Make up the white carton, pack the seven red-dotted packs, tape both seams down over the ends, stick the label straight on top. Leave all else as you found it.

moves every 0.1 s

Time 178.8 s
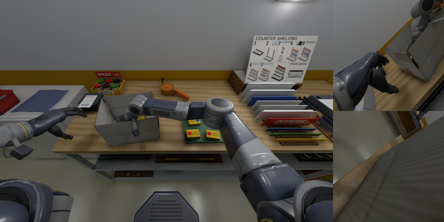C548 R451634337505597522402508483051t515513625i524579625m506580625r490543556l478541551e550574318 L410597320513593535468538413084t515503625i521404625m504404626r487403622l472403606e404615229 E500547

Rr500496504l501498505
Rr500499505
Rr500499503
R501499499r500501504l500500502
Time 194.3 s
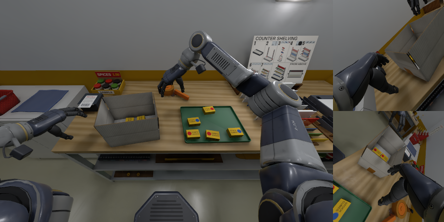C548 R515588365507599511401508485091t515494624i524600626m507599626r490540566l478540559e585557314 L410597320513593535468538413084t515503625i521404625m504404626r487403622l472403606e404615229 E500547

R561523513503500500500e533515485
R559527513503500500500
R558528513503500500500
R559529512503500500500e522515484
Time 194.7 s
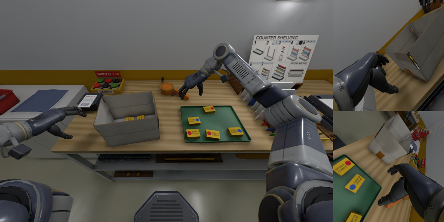C548 R542599371506599515401508485091t515494624i524600626m507599626r490540566l478540559e598564307 L410596320513593535468538413084t515503625i521404625m504404626r487403622l472403606e403615229 E500547

R559529512504501500500
R558529512504501500500
R555533512503500500500
R550536511503500500500e504512495
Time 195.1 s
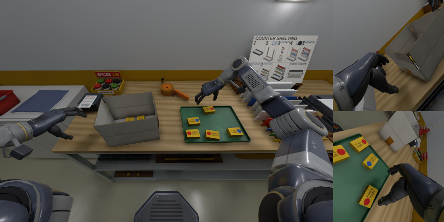C548 R567615377505598520401508486091t515494624i524600626m507599626r490540566l478540559e605572301 L410597320513593535468538413084t515503625i521404625m504404626r487403622l472403606e404615229 E500547

R538534508502500500500e501509497
R525526505
R512514502
hold
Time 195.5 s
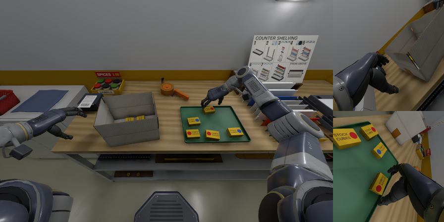C548 R576624380505598521401508486091t515494624i524600626m507599626r490540566l478540559e605575300 L410597320513593535468538413084t515503625i521404625m504404626r487403622l472403606e403615229 E500547

hold
hold
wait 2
R499499499
R498499499
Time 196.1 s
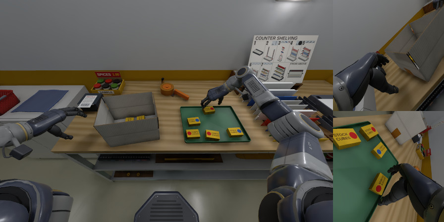C548 R576624380505598521401508486091t515494624i524600626m507599626r490540566l478540559e605575300 L410597320513593535468538413084t515503625i521404625m504404626r487403622l472403606e404615229 E500547

hold
hold
R500499499
hold
R499507499t500508500i500492500m500493500
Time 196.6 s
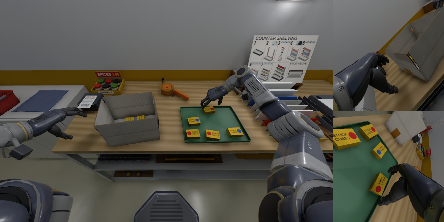C548 R576624380505598521401508486090t515494625i524599626m507599626r490540566l478540559e605575301 L410597320513593535468538413084t515503625i521404625m504404626r487403622l472403606e404615229 E500547

R498520499501501500500t500512500i500489500m500489500
R498526499t500511500i500490500m500489500
R499522498500501500500t500499500i500501500m500500499
R500514499t500505500i500497500m500497499r500501498l501500499
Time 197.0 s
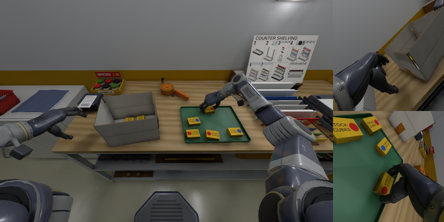C548 R575634380506597522401509488072t515503625i524590626m507590625r490540566l478540559e604580300 L410597320513593535468538413084t515503625i521404625m504404626r487403622l472403606e403615229 E500547

R500506499t501511500i499494500m500495499r500500497l501500497
Rt501513500m500493500r500500497
Ri500494500m500494500r500500497l501500498
Rr500500497l501500498
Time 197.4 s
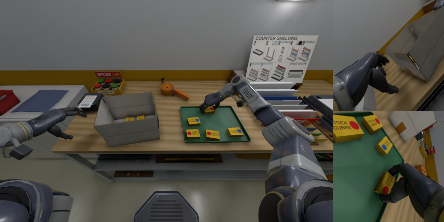C548 R575635380506597522401509488066t515507625i524587626m507587625r490540562l479540556e603581300 L410597320513593535468538413084t515503625i521404625m504404626r487403622l472403606e404615229 E500547

Rt500510500r500500497l500500498
Rr500500497l500500498
hold
Rr500501497l500501498
hold
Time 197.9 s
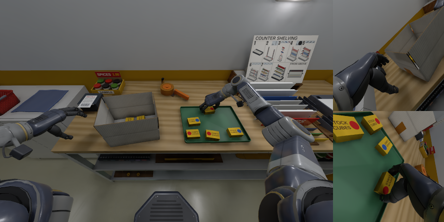C548 R575635380506597522401509488065t515507625i524587626m507587625r490540559l479540553e603581300 L410597320513593535468538413084t515503625i521404625m504404626r487403622l472403606e404615229 E500547

hold
R500485499r499501499l500501498
R500471499e504485501
R500472498e504485502
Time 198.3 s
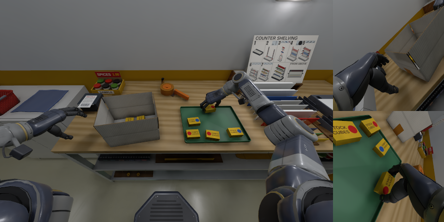C548 R575629380506597522401508488065t515507625i524587626m507587625r490541557l478541551e604578300 L410597320513593535468538413084t515503625i521404625m504404626r487403622l472403606e404615229 E500547

R500480498r500501499
R500489499
hold
hold
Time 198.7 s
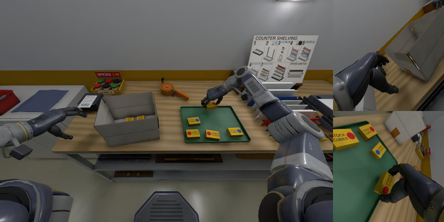C548 R575624380506597522401509488065t515507625i524587626m507587625r490542556l478542551e605575300 L410597320513593535468538413084t515503625i521404625m504404626r487403622l472403606e404615229 E500547

hold
hold
R500500498
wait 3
R484478493
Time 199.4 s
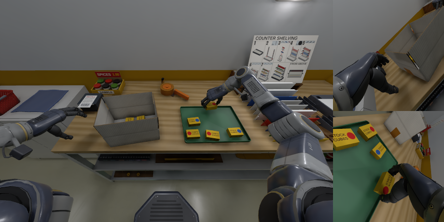C548 R575624380506597522401509488065t515507625i524587626m507587625r490542556l478542551e605576300 L410597320513593535468538413084t515503625i521404625m504404626r487403622l472403606e404615229 E500547

R466458486
R456455483e504484500
R452462482500499500500e499485504
R450466481e495486507
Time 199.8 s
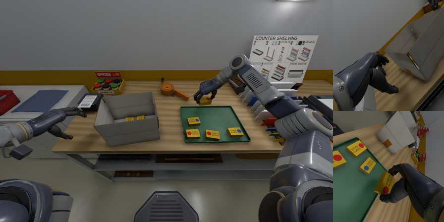C548 R557606373506597522401509487065t515507625i524587626m507587625r490542556l478542551e607570300 L410597320513593535468538413084t515503625i521404625m504404626r487403622l472403606e404615229 E500547

R449466481e492485509
R449467481e488484512
R450467480500499501500e485485513
R450467480e482481515
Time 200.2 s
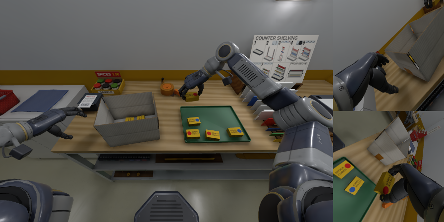C548 R534592365506597522401509486065t515507625i524587626m507587625r490542556l478542551e602563304 L410597320513593535468538413084t515503625i521404625m504404626r487403622l472403606e404615229 E500547

R449467481
R448472480
R447477480500499500500e473483514
R446486479e470486514
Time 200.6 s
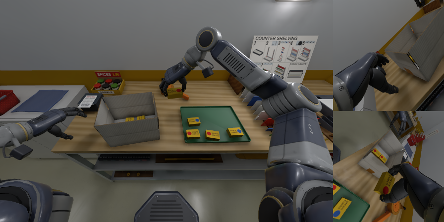C548 R511580357505597522401509486065t515507625i524587626m507587625r490542556l478542551e591554311 L410597320513593535468538413084t515503625i521404625m504404626r487403622l472403606e404615229 E500547

R445494479e468491513
R443500478e465493512
R442504478e461494511
R443506478500499501500e460496509
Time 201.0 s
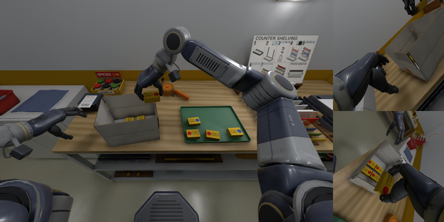C548 R485579347506597522402509485065t515507625i524587626m507587625r490542556l478542551e575550317 L410597320513593535468538413084t515503625i521404625m504404626r487403622l472403606e404615229 E500547

R445508479e458498507
R453514482e462503505
R463522485e471508503
R477534491e485516502
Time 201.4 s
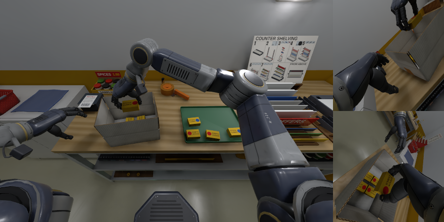C548 R463586339505598521402509484065t515507625i524587626m507587625r490542556l478542551e559551319 L410597320513593535468538413084t515503625i521404625m504404626r487403622l472403606e404615229 E500547

R489543495e494522502
R497550498e500527502
R501552499e504529500
R502551499e504528499
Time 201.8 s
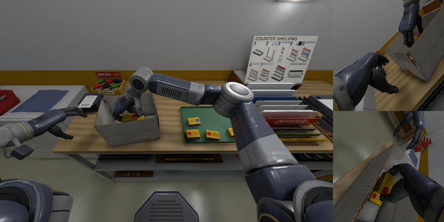C548 R460608339505598521402508485065t515507625i524587626m507587625r490542556l478542551e558562319 L410598320513593535468538413084t515503625i521404625m504404626r487403622l472403606e404616229 E500547

R501547499e502525498
R501537500e500520498
R501526499e500514498
R501516499e499509499
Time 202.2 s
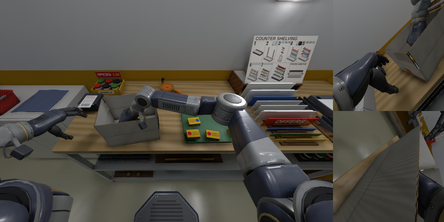C548 R460626339505598522402508484065t515507625i524587626m507587625r490542556l478542551e559571319 L410597320513593535468538413084t515503625i521404625m504404626r487403622l472403606e404615229 E500547

R501508499
R501503498
R501500499
hold
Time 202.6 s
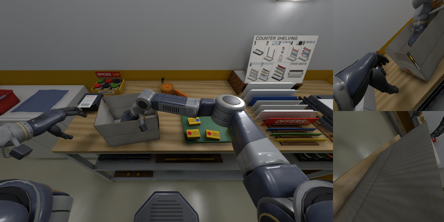C548 R460628339505597522402508484065t515507625i524587626m507587625r490542556l478542551e558572319 L410597320513593535468538413084t515503625i521404625m504404626r487403622l472403606e404615229 E500547

hold
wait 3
R502498499
Rt499511499m500494499r500501500
hold
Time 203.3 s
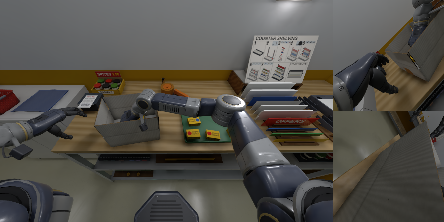C548 R460627339505598522402508484065t515507625i524587626m507587625r490542556l478542551e559572319 L410597320513593535468538413084t515503625i521404625m504404626r487403622l472403606e404615229 E500547

hold
hold
Rt500505500i500497500m500497500
Rt501500500i500501500m500499500
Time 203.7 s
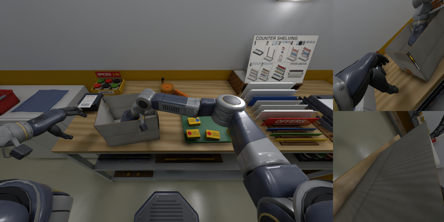C548 R460627339505598522402508484066t514506624i524587626m507587625r490543556l478542551e559572319 L410597320513593535468538413084t515503625i521404625m504404626r487403622l472403606e404615229 E500547

Rt500499500i500502500m500502500
Rt500498500i500503500m500503500
Rt500497500i500504500m500504500
Rt500492500i500507500m500507500r500499502l500499501
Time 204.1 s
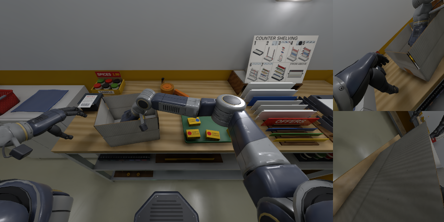C548 R460627339505598522402508484073t515503624i524591626m507591625r490543556l478542551e559572319 L410597320513593535468538413084t515503625i521404625m504404626r487403622l472403606e404615229 E500547

Ri500506500m500507500r500500504l501497503
Rr500499504l501498505
hold
Rm499500500r500497504l500500502
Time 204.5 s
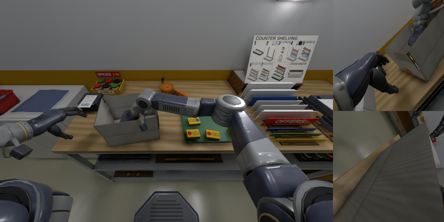C548 R460627339505598522402508484085t515497624i524596626m507597625r490542561l479539556e559572319 L410597320513593535468538413084t515503625i521404625m504404626r487403622l472403606e404615229 E500547

Ri499501500r500498504l500500502
R501498499r500499504
R501489499l500500502
R501475499
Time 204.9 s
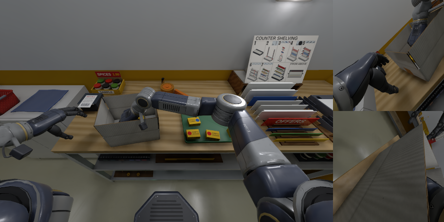C548 R460624339505598522402508484085t515497624i523597626m506597625r490540565l478539558e559571319 L410597320513593535468538413084t515503625i521404625m504404626r487403622l472403606e404615229 E500547

R501460499r500500501l500500502e500480502
R501445499e499471502
R503438498e498467501 Le499500501
R506439497e500469500
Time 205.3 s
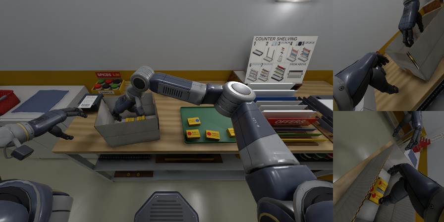C548 R461600339505597522402508484085t515497624i523597626m506597625r490540566l478539559e559560320 L410597320513593535468538413084t515503625i521404625m504404626r487403622l472403606e405615229 E500547

R516447497499501500500e507476499
R530460497499502500500e523480497
R545476496498503500500
R558489496497505500500
